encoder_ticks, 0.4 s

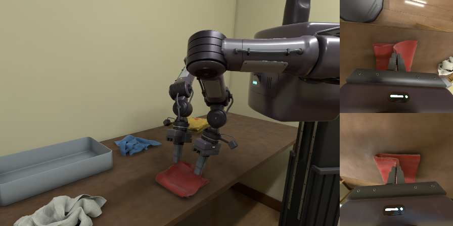R joints 83 54 -111 120 -50 -16 18, 389 -129 869, 13 28 -95, -75 -61 -28, 3. L joints 93 -10 -119 109 -73 -21 157, 321 -41 866, 30 6 -95, 74 61 27, 3. Torso joints 773. Base. Camera 510 679 1271, -11 -96 -25, -99 10 2
2996,2665,782,3418,1481,1870,2257,3,3103,1936,696,3286,1219,1814,3838,3,773,0,0,2048

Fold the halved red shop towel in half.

2994,2659,783,3413,1482,1869,2258,1,3102,1937,695,3288,1218,1813,3839,1,773,0,0,2048
